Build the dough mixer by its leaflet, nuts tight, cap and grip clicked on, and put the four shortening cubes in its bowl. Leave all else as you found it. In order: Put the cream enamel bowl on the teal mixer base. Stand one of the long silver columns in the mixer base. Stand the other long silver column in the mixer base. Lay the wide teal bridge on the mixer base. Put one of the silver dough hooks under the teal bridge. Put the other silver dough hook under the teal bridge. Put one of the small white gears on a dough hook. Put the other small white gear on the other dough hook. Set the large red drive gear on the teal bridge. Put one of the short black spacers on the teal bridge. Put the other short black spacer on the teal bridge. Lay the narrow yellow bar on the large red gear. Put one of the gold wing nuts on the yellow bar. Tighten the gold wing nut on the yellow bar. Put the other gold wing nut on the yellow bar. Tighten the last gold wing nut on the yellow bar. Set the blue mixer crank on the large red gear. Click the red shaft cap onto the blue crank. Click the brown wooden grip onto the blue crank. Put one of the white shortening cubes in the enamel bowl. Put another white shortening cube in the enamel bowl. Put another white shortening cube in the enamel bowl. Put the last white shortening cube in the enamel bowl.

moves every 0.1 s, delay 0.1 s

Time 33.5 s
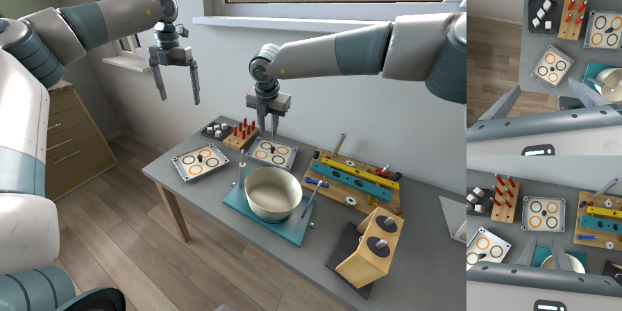C541 R543587389519594529584500445036e590509309 L456565404500600500596500472128e404514338 E516541

R569494522503500499500
R572495513503500499500
R573496506503500499500
R574497502e540504484
R573498503502500499500
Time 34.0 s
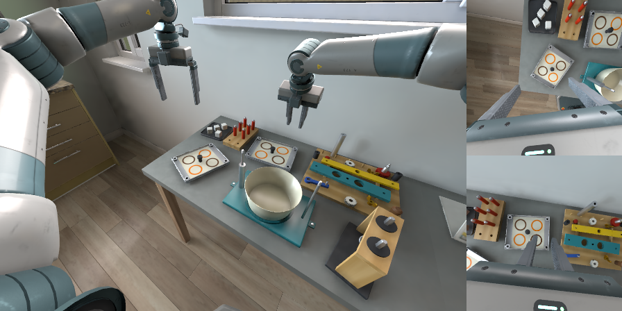C541 R572586397521593532584500445036e607512304 L456565404500600500596500472128e404514338 E516541

R573498505502501498500
R572499508
R573500511502500498500
R573503514502500499500
R571507516503500499500
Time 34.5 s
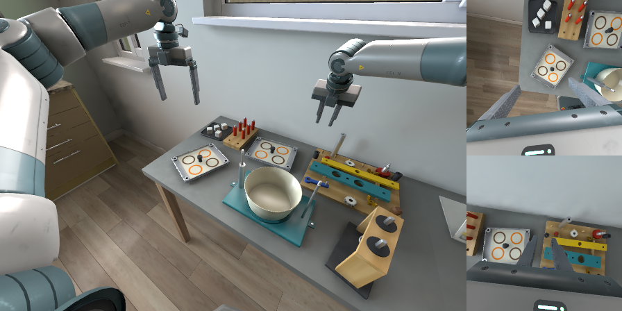C541 R602586400522591534584500445036e620516298 L455565404500600500596500472128e404514338 E516541

R566514517
R559522515502500498500
R544529512502500498500
R528534507
R514530503
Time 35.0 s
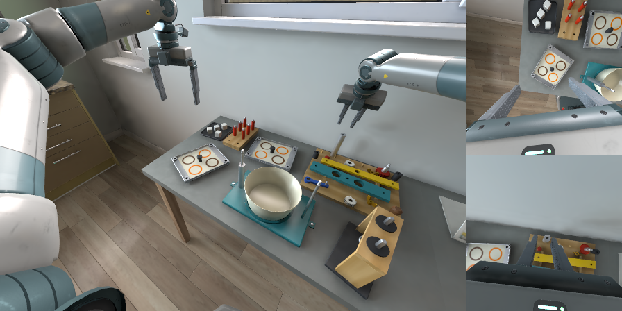C541 R627594407523590536584500445036e625526298 L455565404500600500596500472128e403514338 E516541

R506522501
R501512499
hold
hold
R500500499
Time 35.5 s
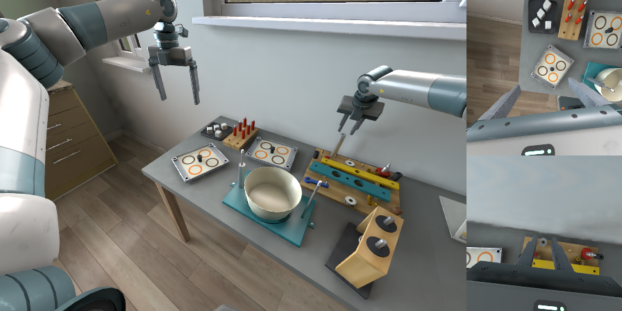C541 R629601408524590537584500445036e625529299 L455565404500600500596500472128e403514338 E516541

hold
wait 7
R500498498
hold
hold
R500499498
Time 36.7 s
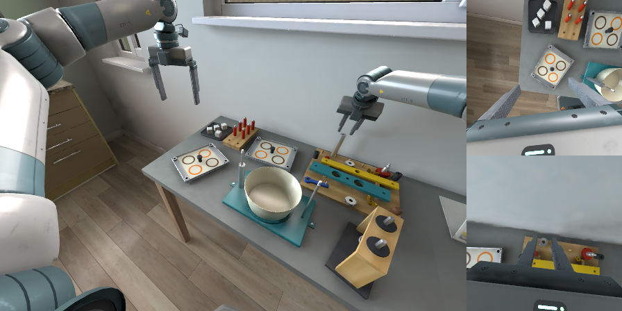C541 R629601408524590537584500445036e625529299 L455565404500600500596500472128e403514338 E516541

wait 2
R500505499e495503504
R500511499
R499519499
R499524498
R500522498
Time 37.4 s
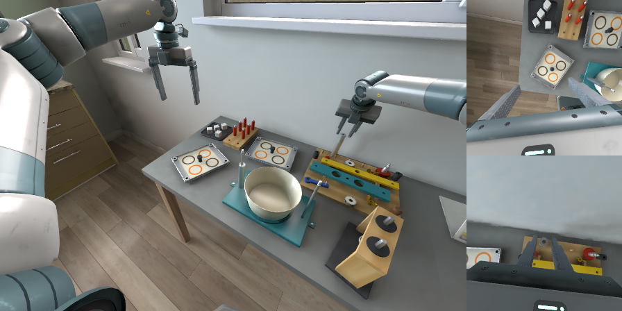C541 R629607408524590536584500445036e625531299 L455565404500600500596500472128e404514338 E516541

R501516499
R501509498
R500504498
hold
hold
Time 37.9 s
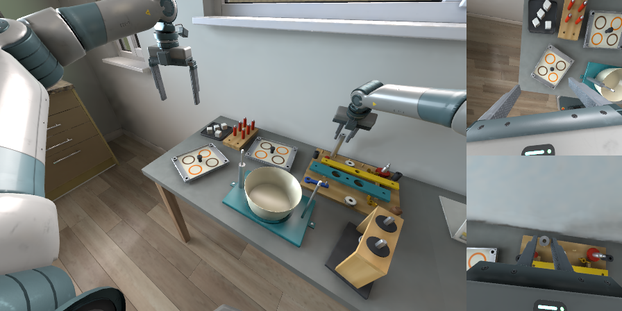C541 R629612408524590536584500445036e625534300 L455565404500600500596500472128e403514338 E516541

R500499499501500500475
hold
hold
R500498498500500500500
hold
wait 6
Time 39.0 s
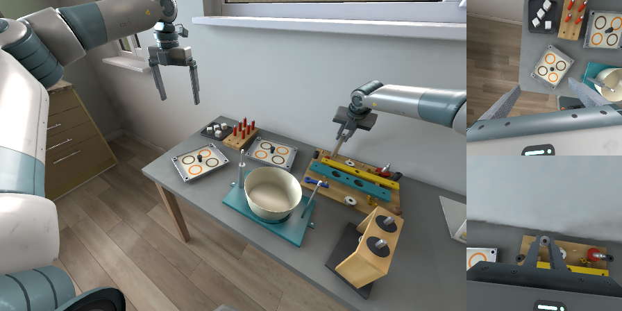C541 R629611408524590537584500445021e626533299 L455565404500600500596500472128e403514338 E516541

R500492498
R500485498
R499471497
R497461495
R491452486
R484448477
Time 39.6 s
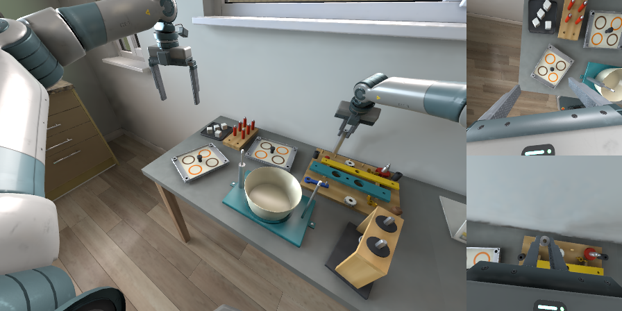C541 R628602407524590537584500445021e626527297 L455565404500600500596500472128e403514338 E516541

R476450466
R471455459e510463477
R467460455
R465464452
R464467450
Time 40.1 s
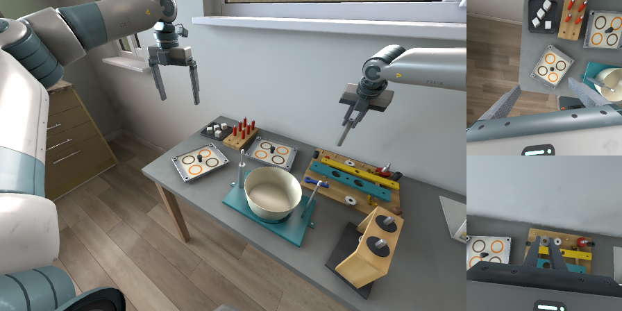C541 R617583393524589538584500445021e631511287 L455565404500600500596500472128e404514338 E516541

R463469450
R462470449e502472479
R462471449e500472480
R461471448e498472481
R462472448e497474482
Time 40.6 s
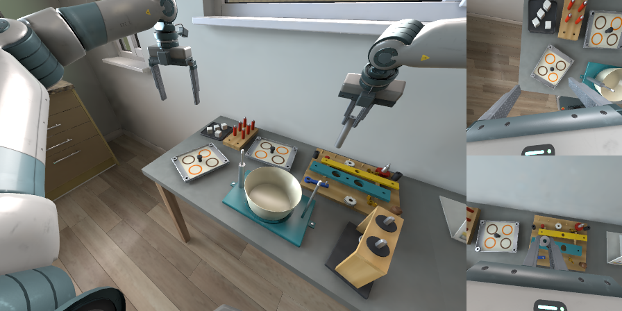C541 R602571373524589538584500445021e633499276 L455565404500600500596500472128e404514338 E516541

R462473448e495475483
R462473448e493475483
R461474448e491475484
R460476447e489475485
R460480447e487476487
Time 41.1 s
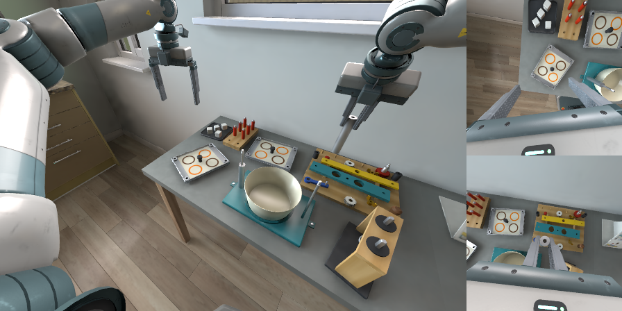C541 R585560352524589538584500445021e631488268 L455565404500600500596500472128e404514338 E516541

R461484448e486478489
R465491453e486481492
R470497459
R479503470
R486505479
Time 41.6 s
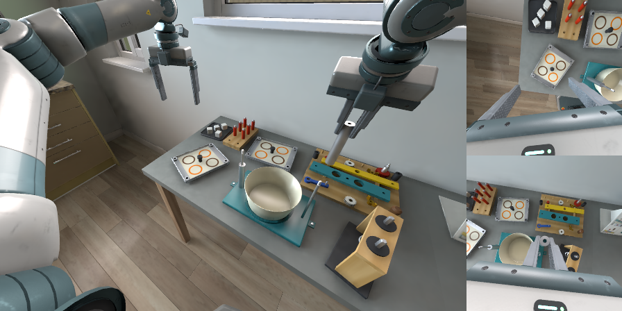C541 R571555333525589537584500445021e626480264 L456565404500600500596500472128e404515339 E516541

hold
R497501494
hold
hold
hold
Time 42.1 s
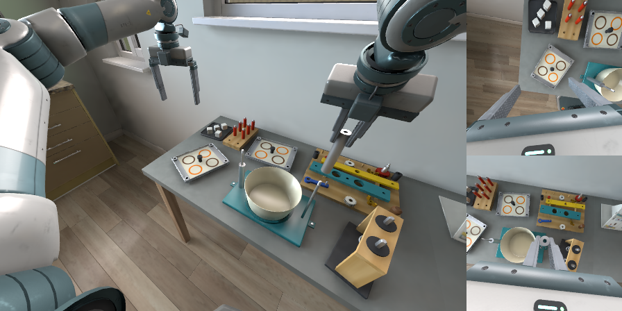C541 R568556330524590537584500445021e625479264 L456565404500600500596500472128e404515338 E516541

hold
hold
hold
R501500499
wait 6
R498502496
R496504493
R494509490
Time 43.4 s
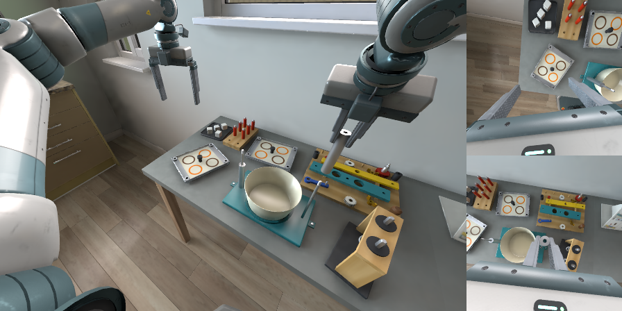C541 R568557329524590537584500445021e625479265 L456565404500600500596500472128e404515338 E516541

R493512489
R494512491
R497510494
hold
hold
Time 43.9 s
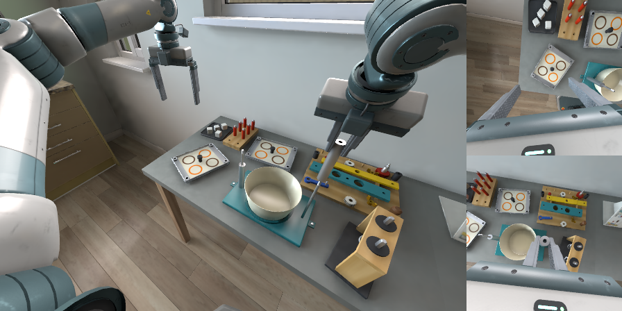C541 R566562326524590537583500445021e624480267 L456565404500600500596500472128e404515338 E516541

R500500498
R500499498
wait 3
R501500498
R501501498
R501503498
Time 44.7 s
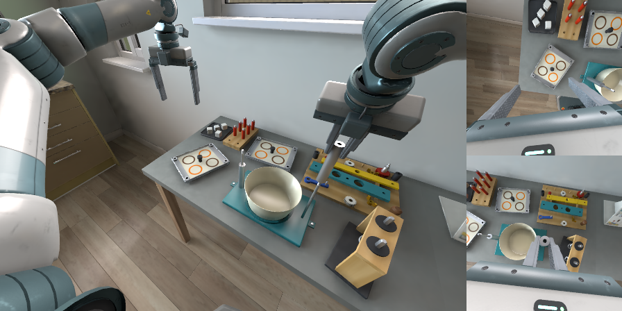C541 R565562326524590537584500445021e624480267 L456565404500600500596500472128e404515338 E516541

R501504498
R501505499
R500506499e497501504
R500506499
R500505499
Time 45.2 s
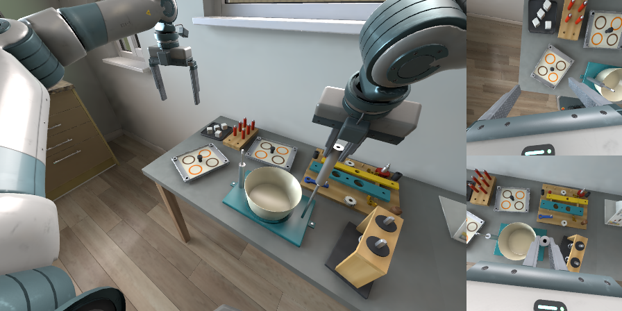C541 R565565326524590537583500445021e623480268 L456565404500600500596500472128e404515338 E516541

R500505498
R501505498
R501506498
hold
hold
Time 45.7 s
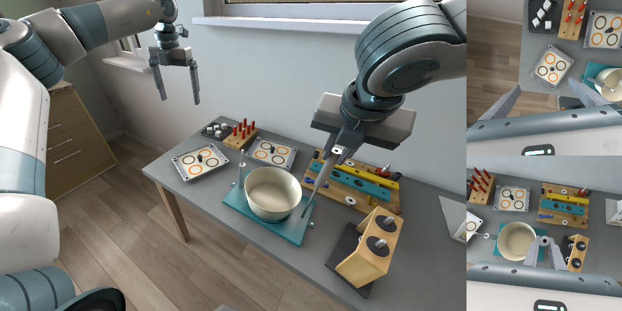C541 R566568326524590537584500445021e623481269 L456565404500600500596500472128e404515338 E516541

R500500499
hold
hold
R501505499
R501512498
R501525498
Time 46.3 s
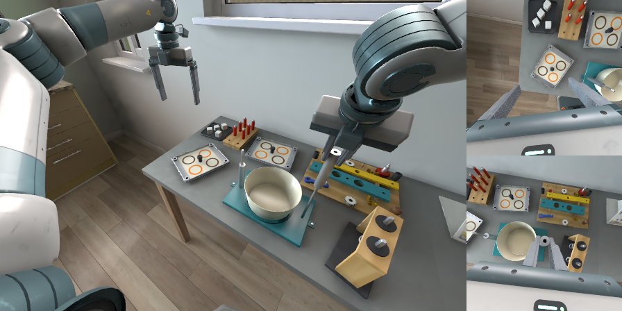C541 R566569326524590537583500445021e624482270 L456565404500600500596500472128e404515339 E516541

R500536499e497515520
R500544499e495519525
R500548499e495522527
R500549498e496526529
R501550498e496529529
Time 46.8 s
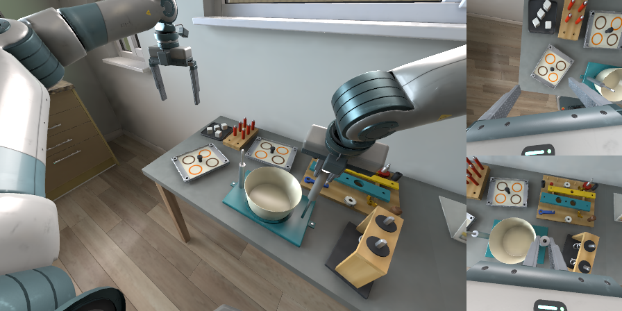C541 R566587326525590537583500445021e622489279 L456565404500600500596500472128e404515338 E516541

R501550498
R501548498
R500543498
R500536498
R500527498e496519515
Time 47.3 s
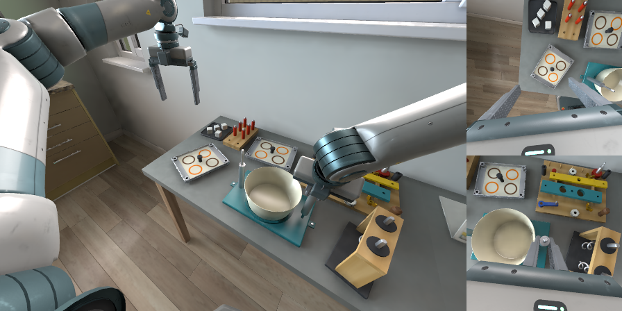C541 R566607326524590537583500445021e621502290 L456565404500600500596500472128e404514338 E516541

R501518499e497513510
Re498507505
R500503499
hold
hold
R501499499500501500514
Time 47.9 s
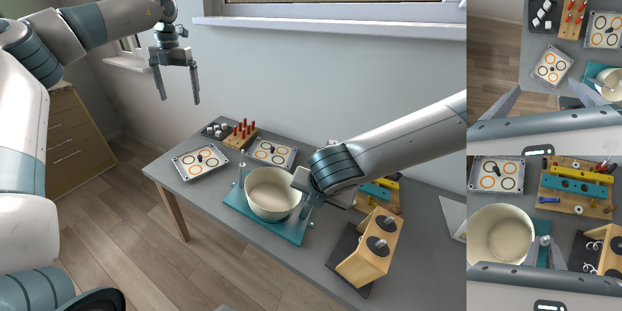C541 R566612326524590537584500445021e620505293 L456565404500600500596500472128e404514338 E516541

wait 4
R500500498
hold
hold
hold
R501493499
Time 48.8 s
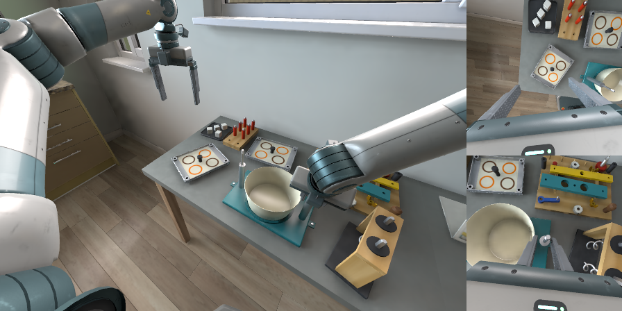C541 R566612326525590537583500444035e620505293 L456565404500600500596500472128e404514338 E516541

R501485499
R501473499500502500500
R502464500499505501500
R507462506498511502500
R514465513496517503500e507483482
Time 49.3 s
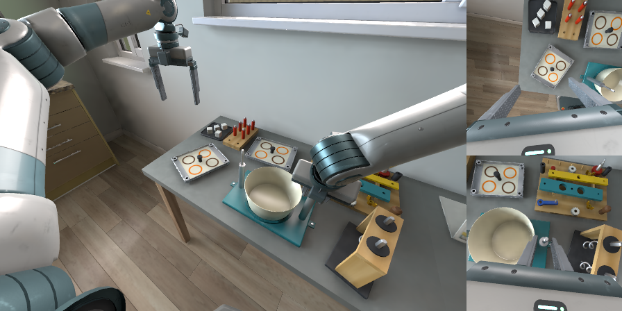C541 R566603326525590535581500442035e621498288 L456565404500600500596500472128e404514338 E516541

R521473521496521504500e508491487
R524480525495522505500e508498492
R527487528496523505500e509505497
R528492529496523505500e508509500
R530496529497523505500e508512502
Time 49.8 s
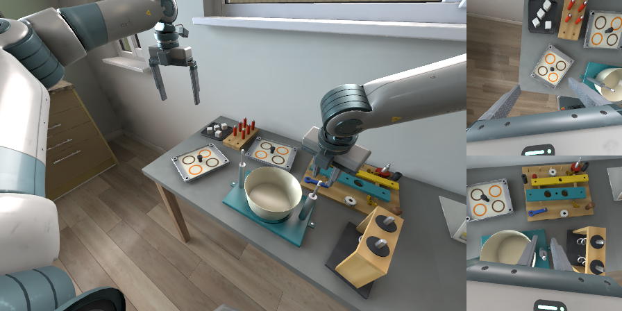C541 R575594336528594521560500420035e624497284 L456565404500600500596500472128e404515338 E516541

R530498529498523505500e507514504
R531501528498523506500e507515505
R532503527498523506534
R534506525499523506500
R535510522499523506500
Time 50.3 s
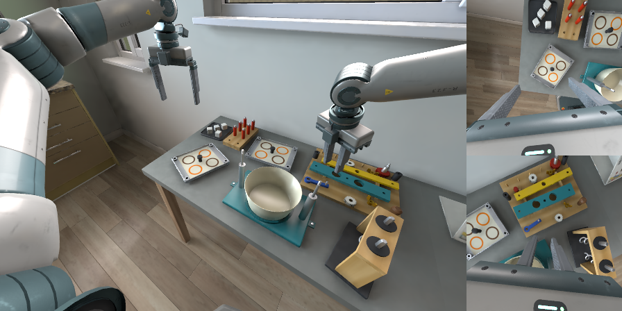C541 R587594348525597508530500405053e628502285 L456565404500600500596500472128e404514338 E516541

R536514518500522506500
R536516515500522506500
R536518512500523506500
R536519511501523506500
R536520512501523506500
